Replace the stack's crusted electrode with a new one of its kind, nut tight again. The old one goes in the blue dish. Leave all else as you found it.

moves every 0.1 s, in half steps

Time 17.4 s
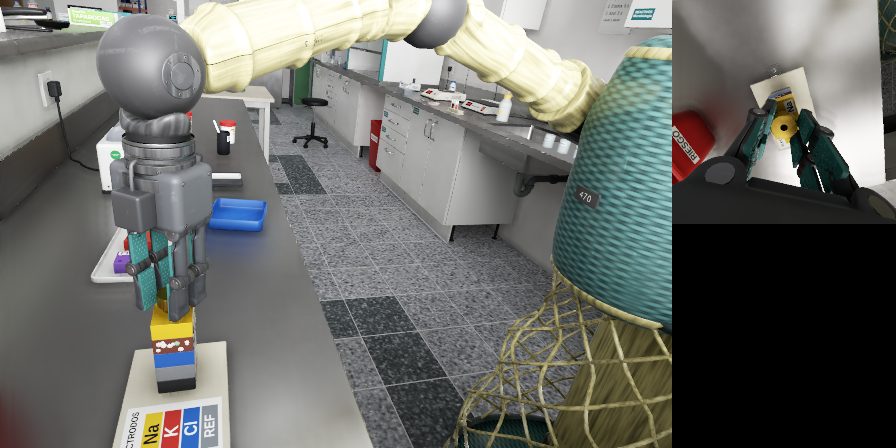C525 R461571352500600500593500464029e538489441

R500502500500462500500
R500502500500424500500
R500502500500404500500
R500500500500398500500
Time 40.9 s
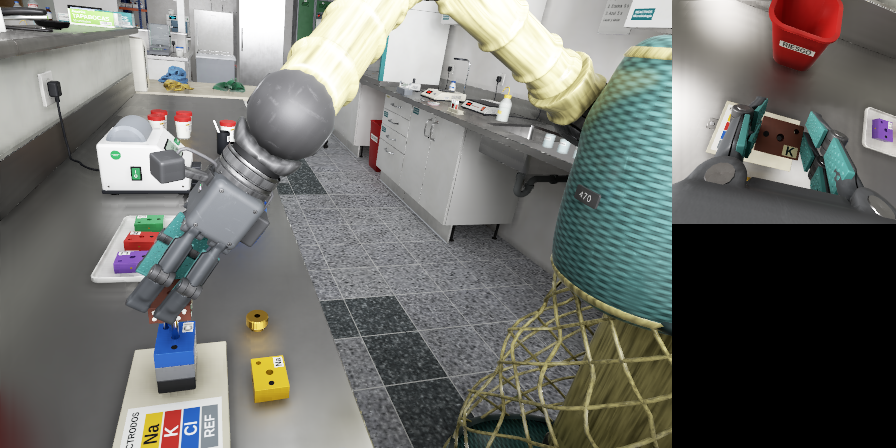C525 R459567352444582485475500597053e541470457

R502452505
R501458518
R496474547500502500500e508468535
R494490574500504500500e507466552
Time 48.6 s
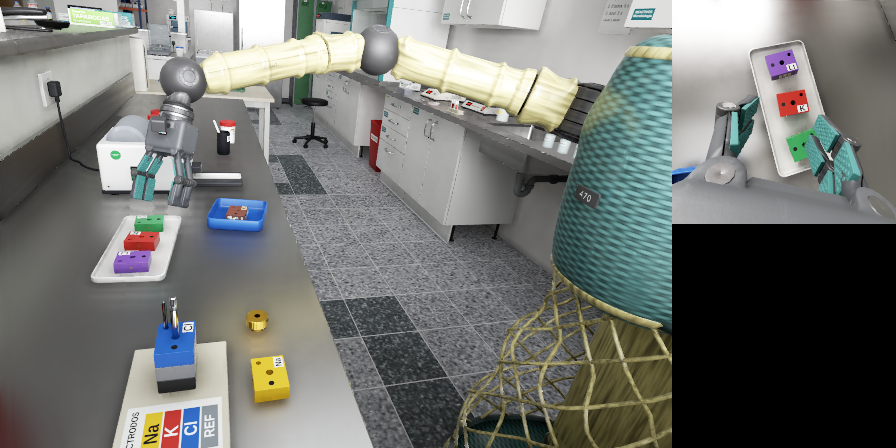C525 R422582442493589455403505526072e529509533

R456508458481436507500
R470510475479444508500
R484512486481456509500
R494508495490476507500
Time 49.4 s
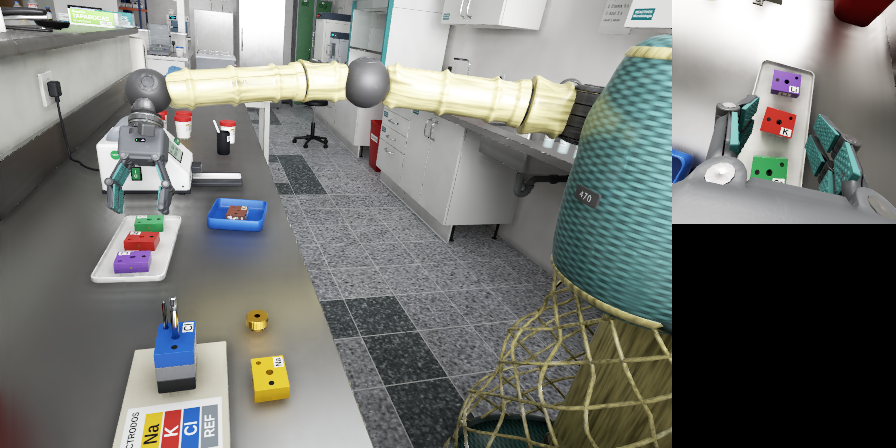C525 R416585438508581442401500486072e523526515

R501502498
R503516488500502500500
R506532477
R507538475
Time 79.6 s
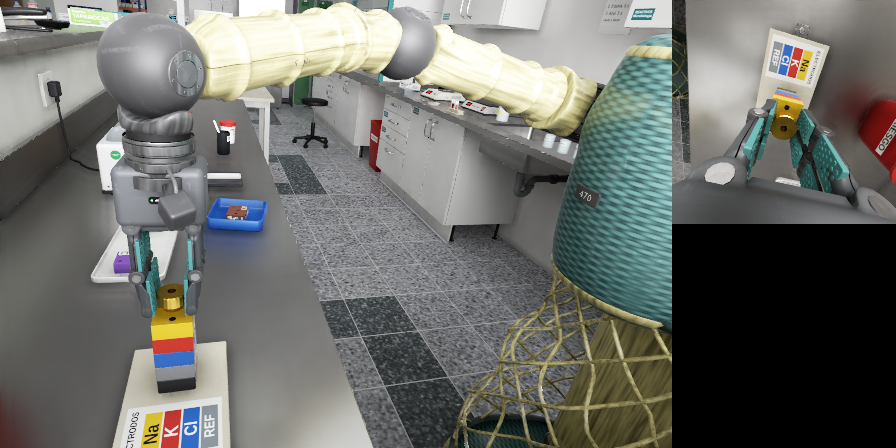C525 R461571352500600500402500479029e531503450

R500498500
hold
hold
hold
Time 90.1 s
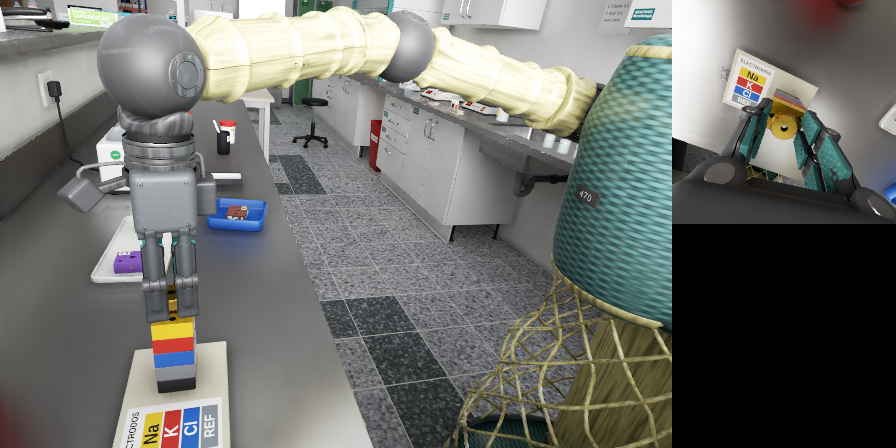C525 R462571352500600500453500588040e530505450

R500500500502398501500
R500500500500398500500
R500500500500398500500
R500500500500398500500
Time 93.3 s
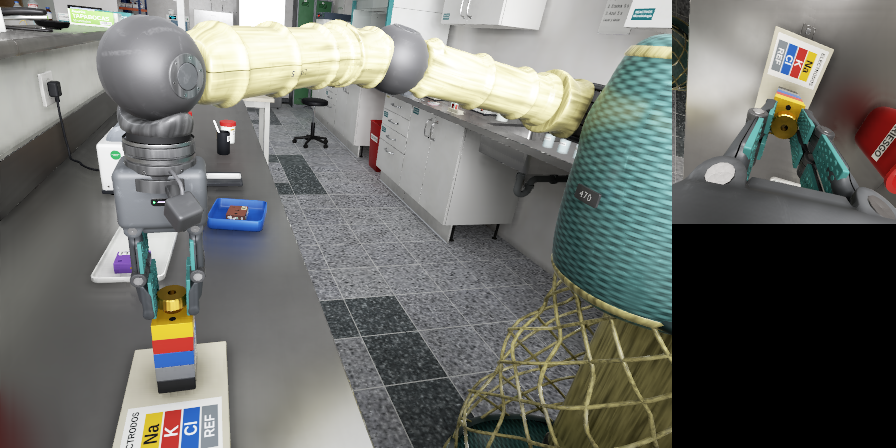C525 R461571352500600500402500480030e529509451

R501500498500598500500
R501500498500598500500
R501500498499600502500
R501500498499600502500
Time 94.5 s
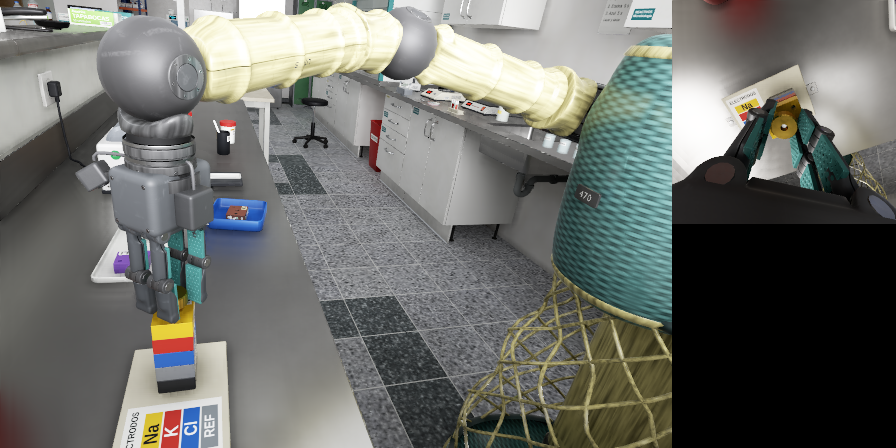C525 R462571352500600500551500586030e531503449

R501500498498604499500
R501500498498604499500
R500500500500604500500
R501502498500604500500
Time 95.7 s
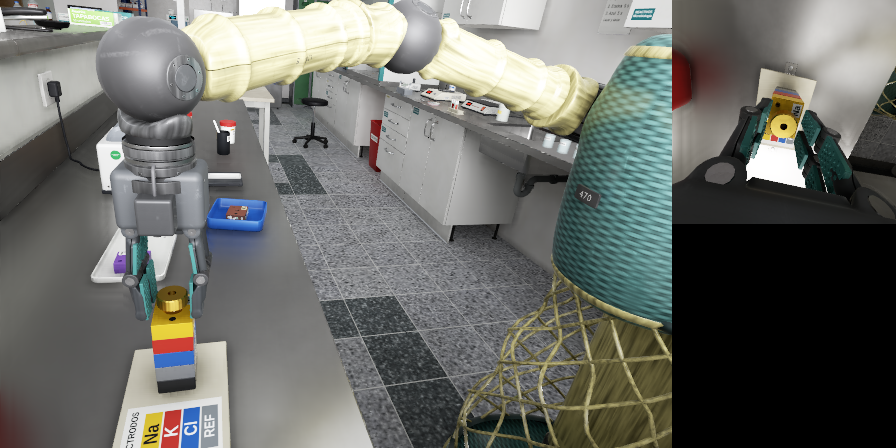C525 R462571351501600500596499527041e532501448

R499498502499398502500
R499500502500400500500
R500502500502398501500
R501500498502398501500
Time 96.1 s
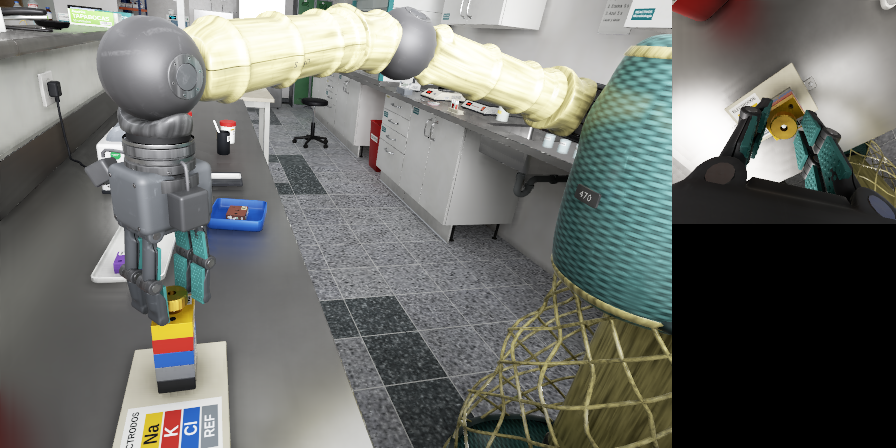C525 R461571352500600500549500587041e531503450

R501498498500398500500
R502500501500398500500
R500502500500398500500
R501500498500398500500
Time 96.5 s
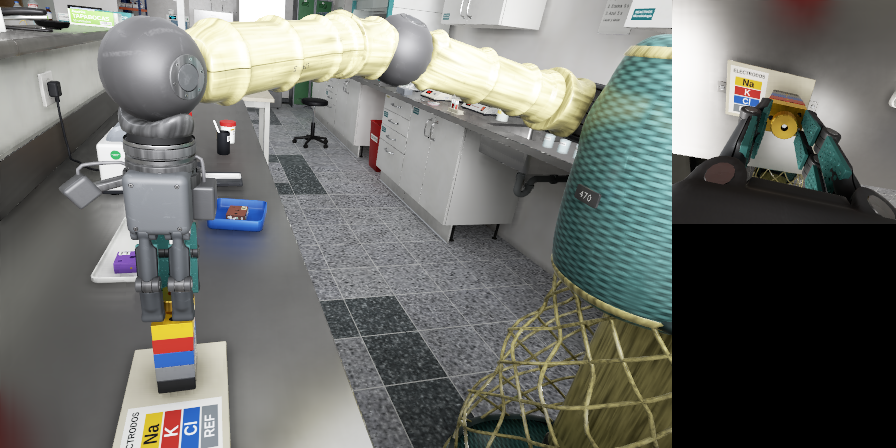C525 R461571352500600500473500596041e530506450

R500498500502398501500
R502498501502398501500
R500500500500398500500
R500500500500398500500
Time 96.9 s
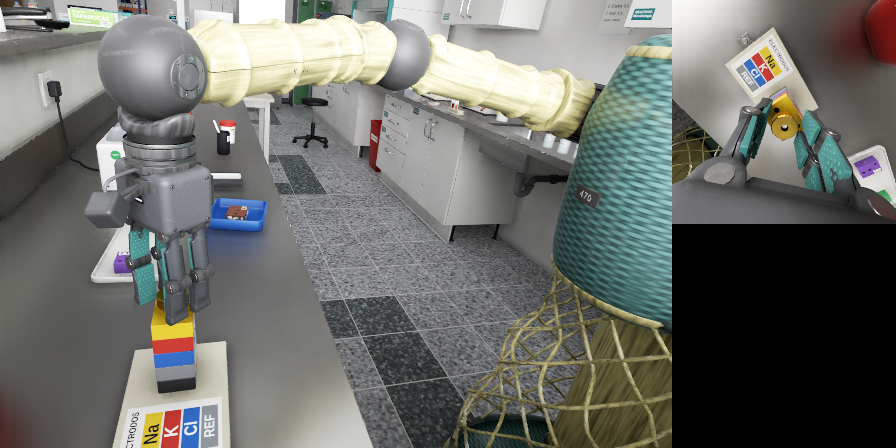C525 R462571352500600500413500549041e529508451

R500500500500398500500
R500500500500398500500
R500500500500398500500
R500500500502398501500
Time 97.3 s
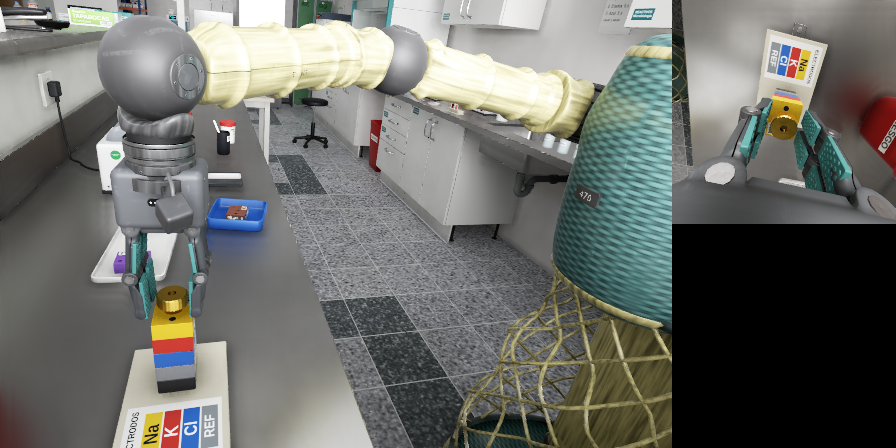C525 R461571352500600500404500473041e529510451

R500500500502398501500
R502500501500398500500
R502500501500398500500
R500500500500398500500
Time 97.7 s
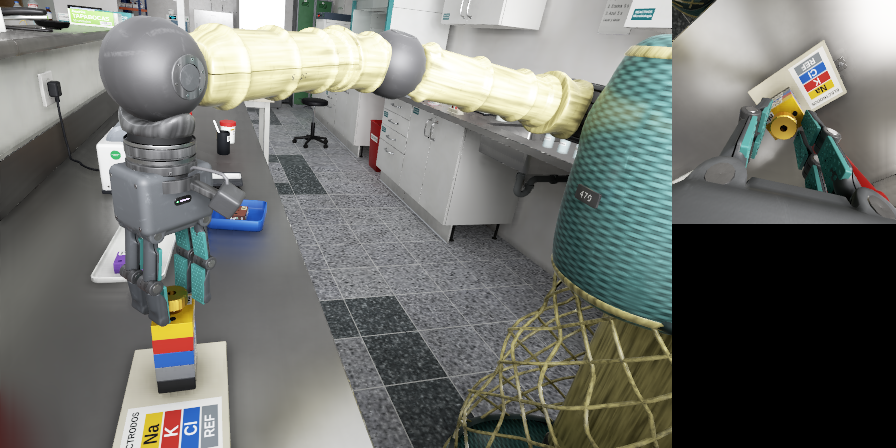C525 R462571352500600500451500413041e528512452

R501498498500398500500
R501498498502398501500
R500500500502402501500
R500500500500426500500
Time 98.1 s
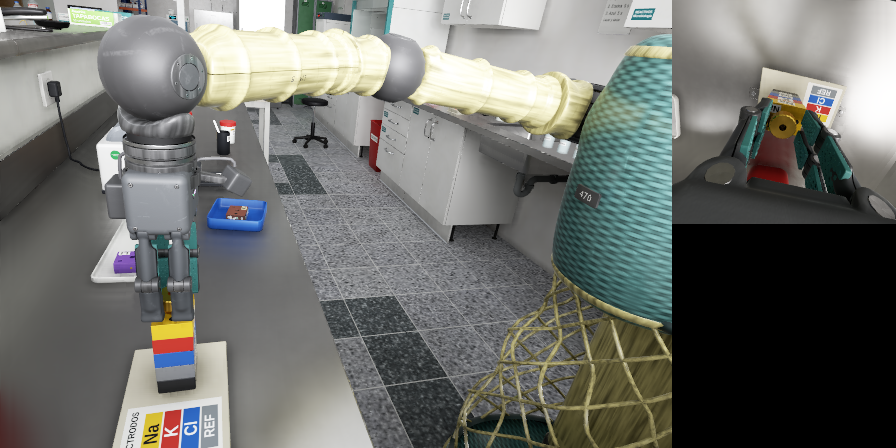C525 R462571352500600500526500403041e528513452

R500500500500454500483
hold
R502500501500498500500
R503500499500504500500
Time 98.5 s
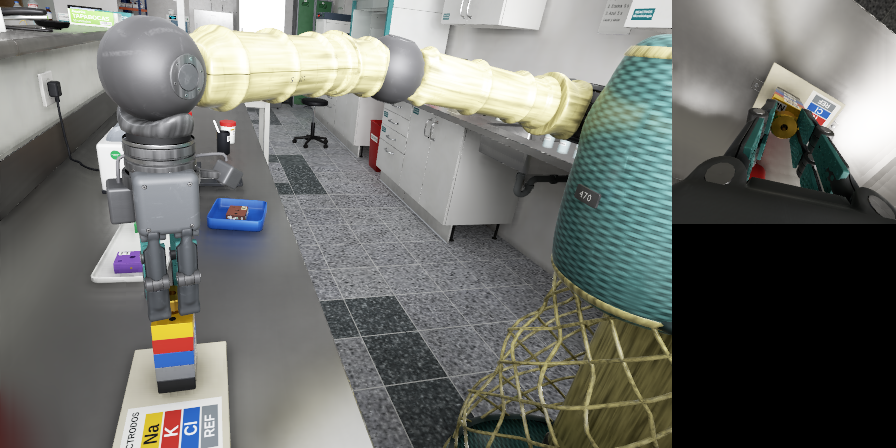C525 R461571352500600500545500411029e528514452

hold
hold
R503500499500542500500
R503500499500584500500
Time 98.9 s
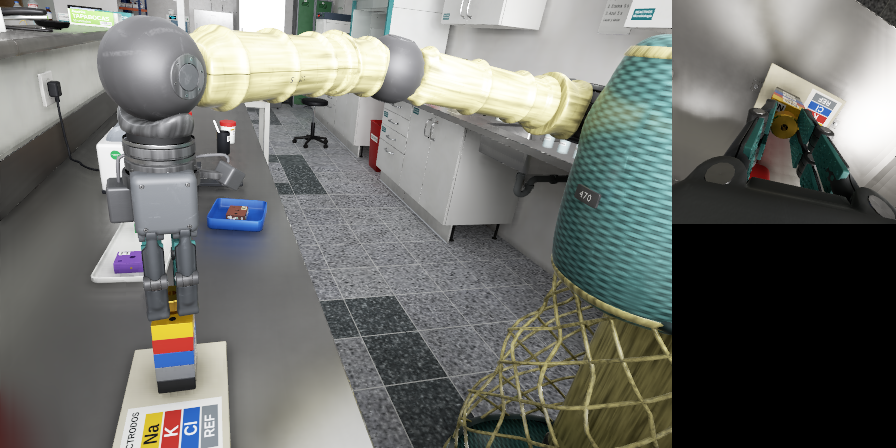C525 R461571352500600500532500405029e528513452

R503500499500598500500
R503500499498602499500
R503500499498602499500
R501500498498602499500
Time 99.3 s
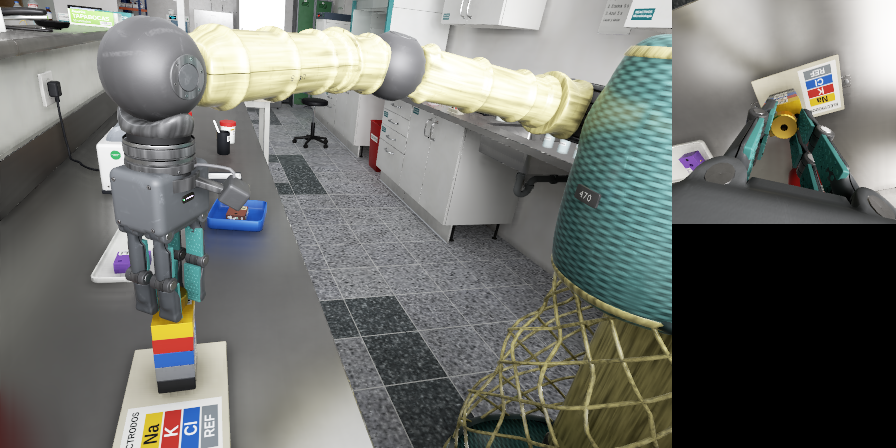C525 R461571352500600500459500409029e528512452

R501500498498602499500
R501500498500602500500
R501500498500602500500
R501500498500602500500
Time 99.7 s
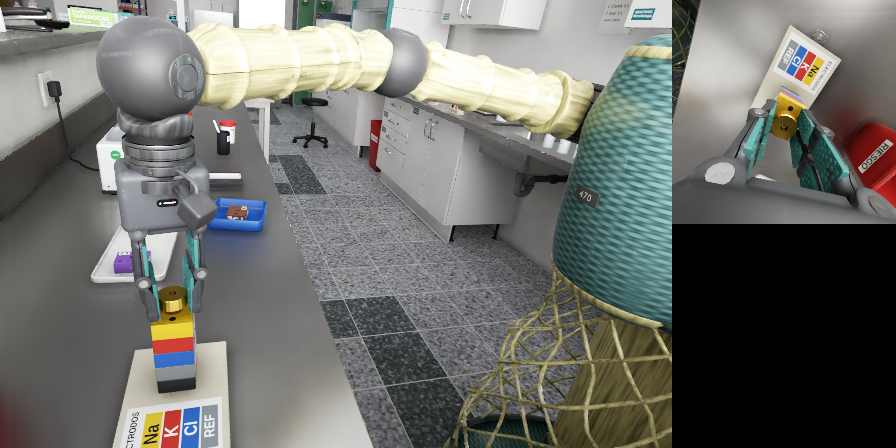C525 R461571352500600501407500464029e529511451

R501500498497600501500
R501500498497600501500
R501500498500602500500
R501500498500600500500
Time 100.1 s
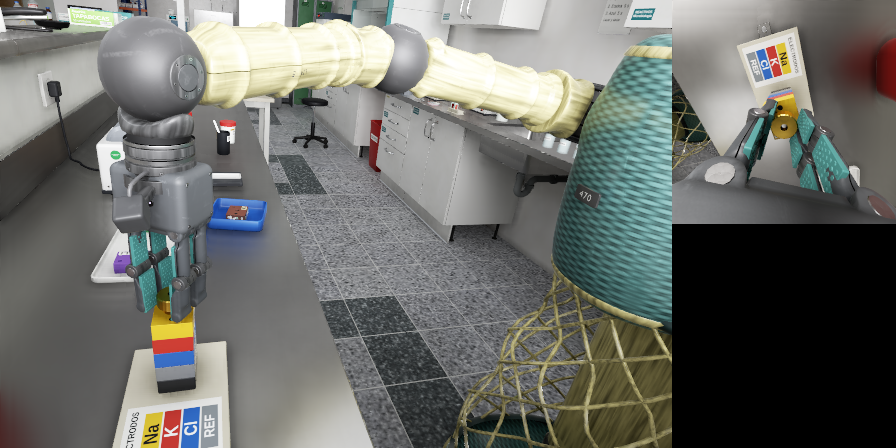C525 R462571352500600500408500539029e529509451

R501500498500600500500
R501500498500600500500
R501500498499592502500
R501500498499568502500
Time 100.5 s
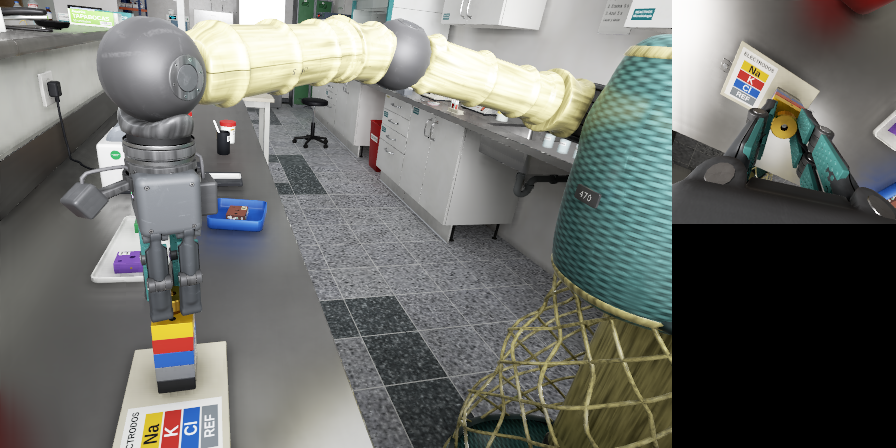C525 R462571352500600500452500588029e530507451

R501500498500550500500
R499500497500544500500
R501500498500544500500
R501500498500544500500
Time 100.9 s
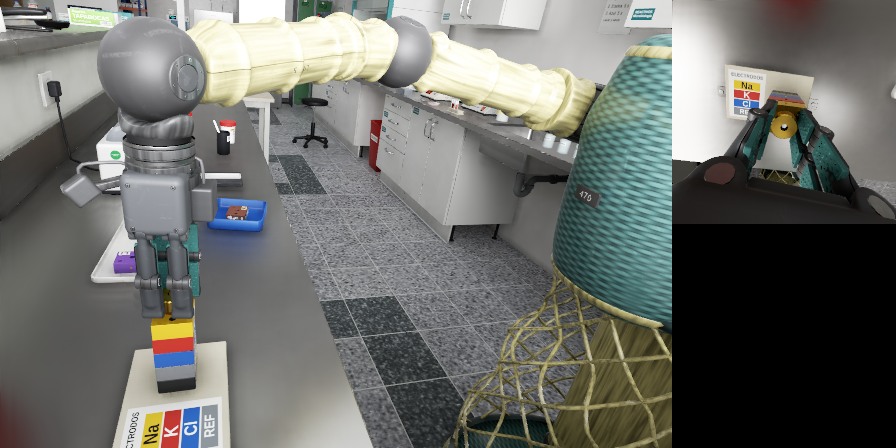C525 R462571352500600500494500600029e530506450

R501500498500542500500
R501500498500542500500
R501500498500544500500
R501500498500544500500
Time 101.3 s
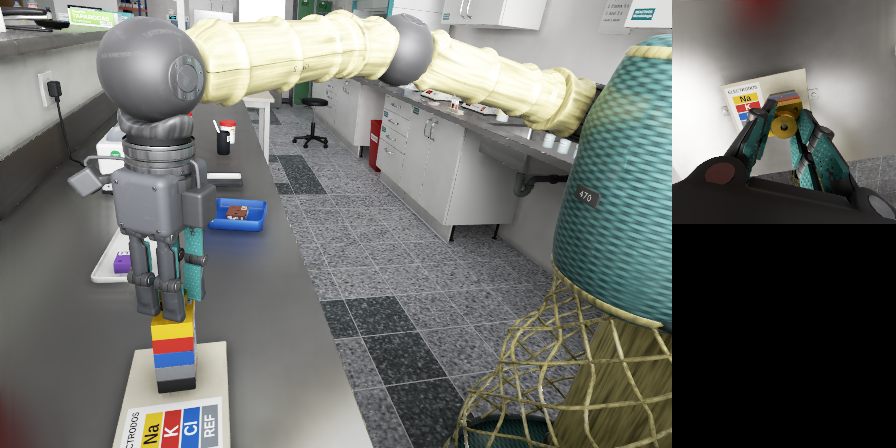C525 R462571352500600500528499596029e530505450

R501500498500544500500
R501500498499544502500
R501500498499542502500
R500500500498542499500
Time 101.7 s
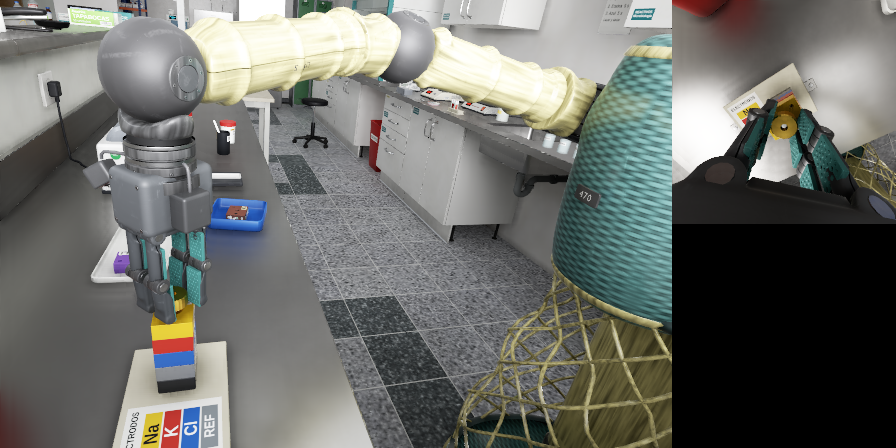C525 R462571352500600501558500582029e531504450

R500500500498544499500
R500500500500544500500
R501500498500544500500
R501500498500544500500
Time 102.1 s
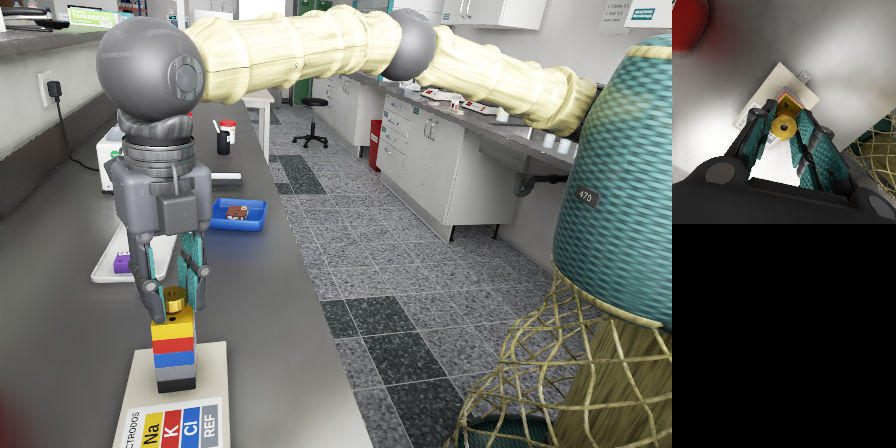C525 R461571352500600500581500558029e531504449

R500500500500496500500
hold
hold
hold
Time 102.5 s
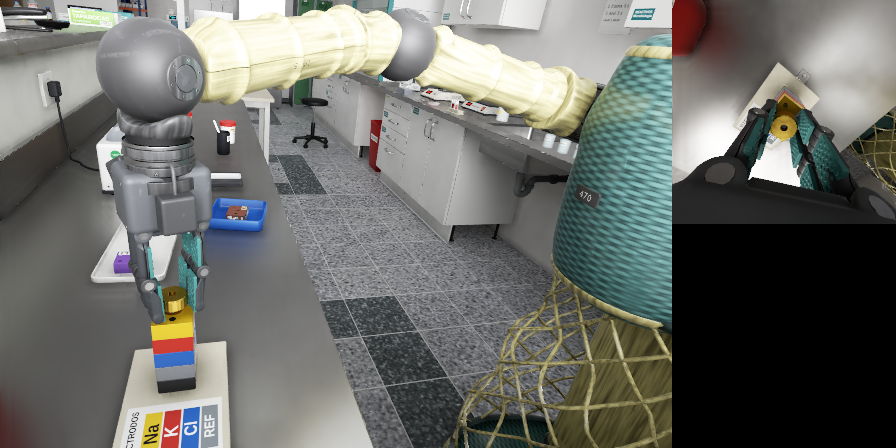C525 R461571352500600500580500559029e531504449

hold
R501500498500514500500
R501500498499526502500
R501500498499520502500
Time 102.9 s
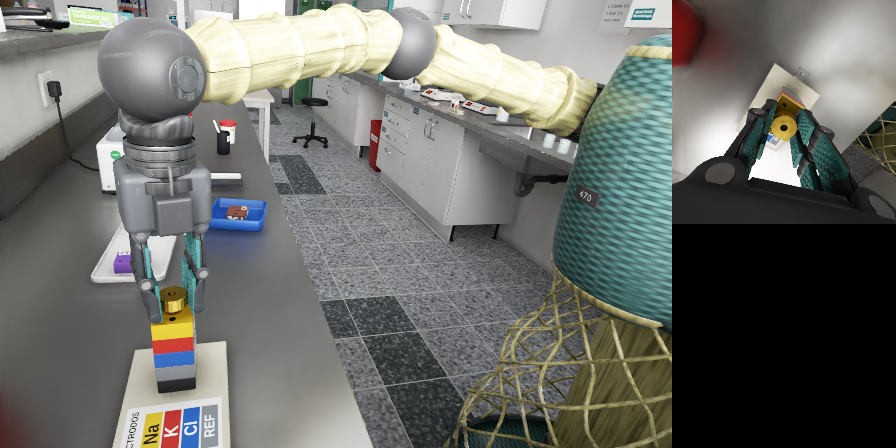C525 R461571352500600500586500550030e531503450

hold
hold
R500500500500502500520
hold
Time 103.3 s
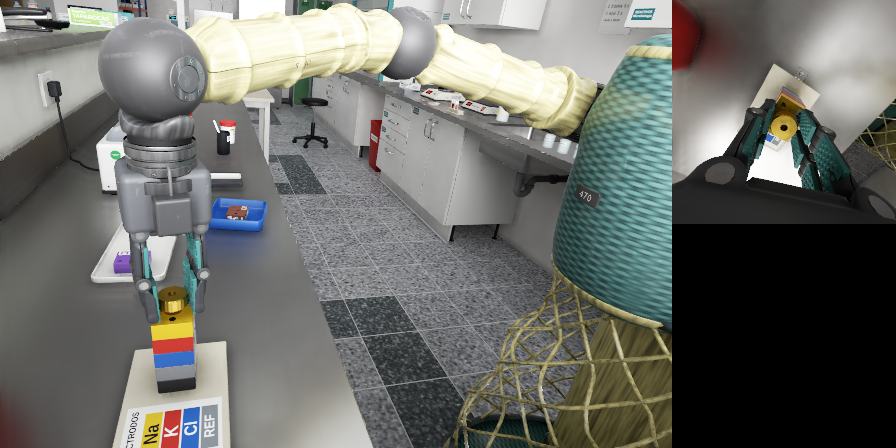C525 R461571352500600500587500549041e531503450

hold
R500498500
R500494500500498500520
R500476500504486506500
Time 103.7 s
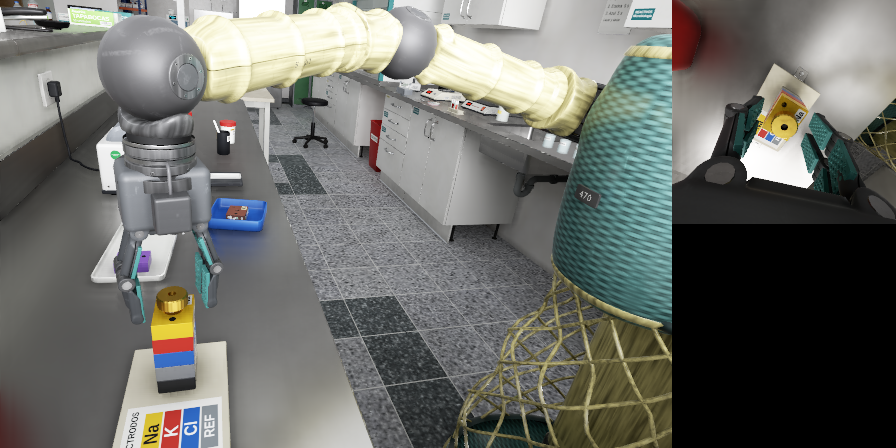C525 R461571352499600501586500551069e531503449

R502456501509470515500
R506442505512460521500
R515438511515452525500
R528446524516448527500
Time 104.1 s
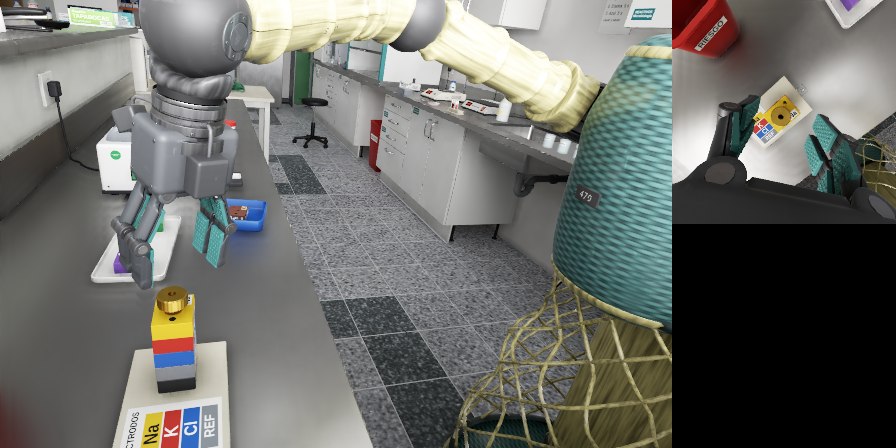C525 R464558353481598507564507576070e533491452

R543456535516446527500
R557462544516442527500
R563466549518442528500
R562468546516444527500
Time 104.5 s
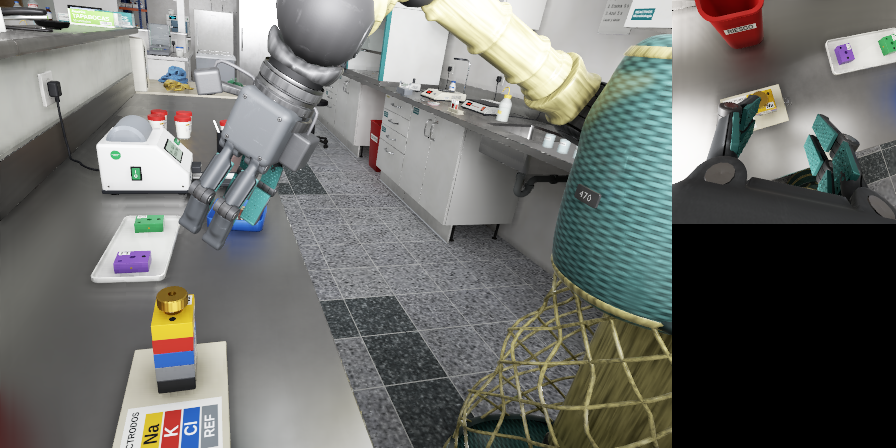C525 R476550363456590505524506597070e536473470

R559470540515448525500
R543480531511462518500
R528488522508476510500
R512496508505488504500
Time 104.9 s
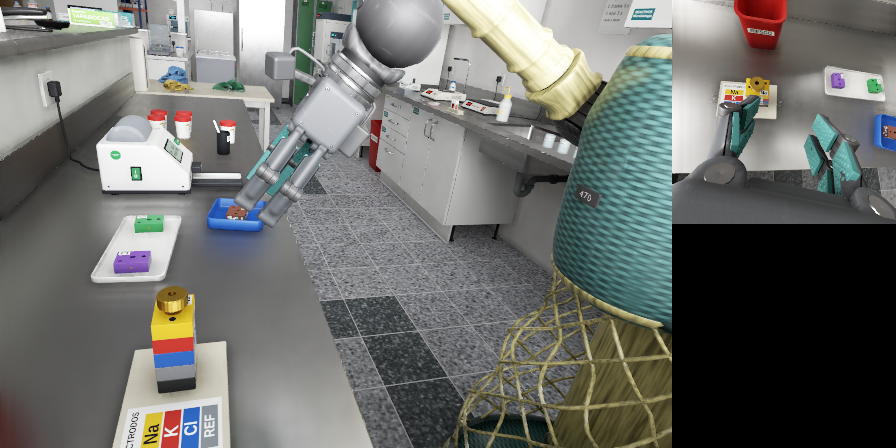C525 R484546370445583498497500600070e540462482

hold
R500500500
R500498500
hold
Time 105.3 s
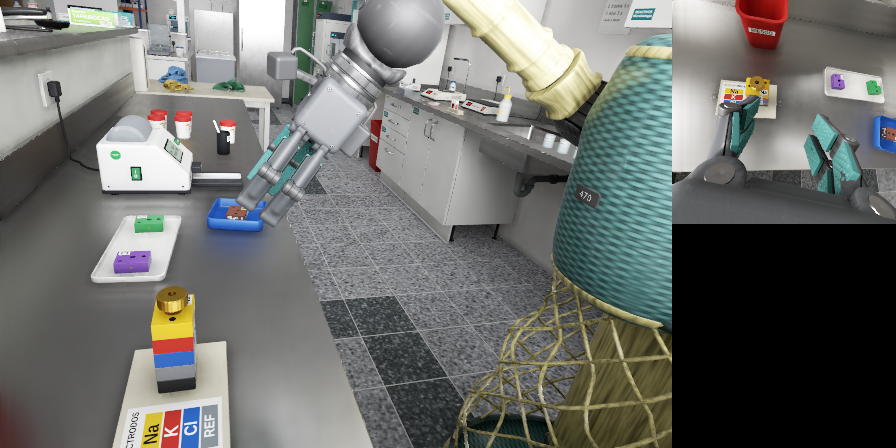C525 R484546370445583498497500600070e541461483

hold
hold
hold
hold
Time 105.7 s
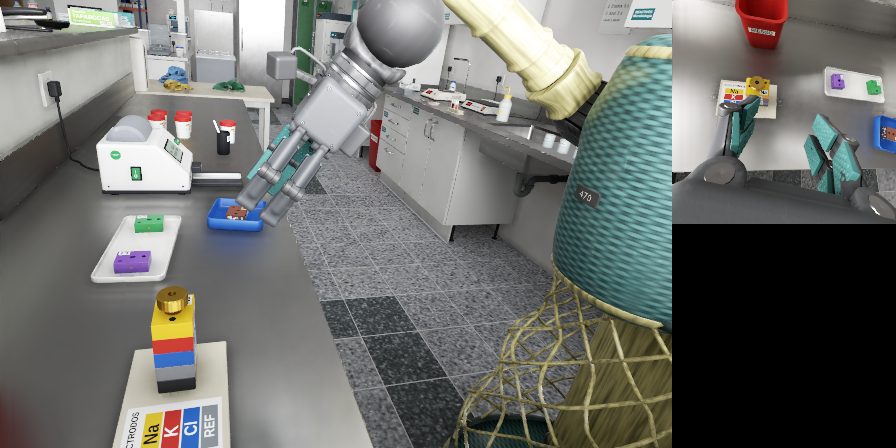C525 R484546370445583498497500600070e541461483

hold
hold
hold
hold
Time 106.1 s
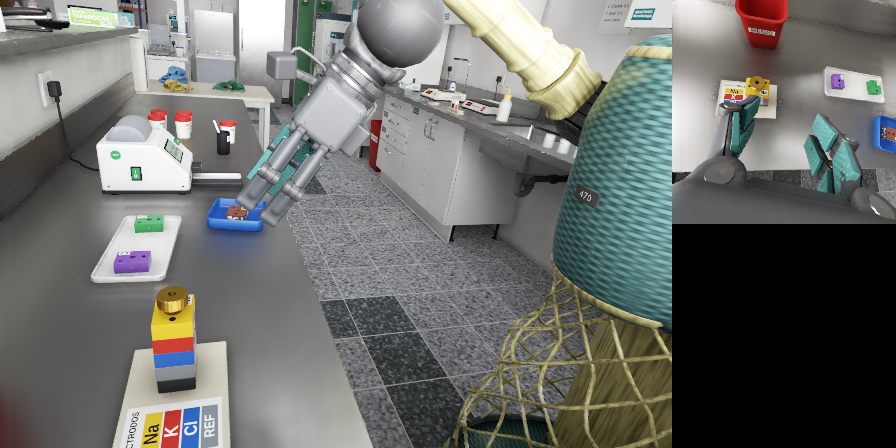C525 R484546370445583498497500600070e541461483

done
